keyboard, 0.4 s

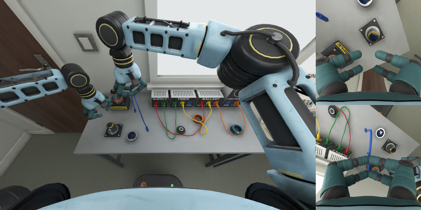R -103 312 303, 0 100 -1, -86 0 -51, 0, tips 18 -5 108, 19 7 108, -19 6 109, -19 -6 108. L -277 442 296, 1 100 0, -55 0 -84, 23, tips 19 20 109, 19 -20 109, -19 -20 109, -19 19 109. Base. Head 0 52. Camera 592, 0 79 61, 100 0 0

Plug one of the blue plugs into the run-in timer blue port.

L> x1
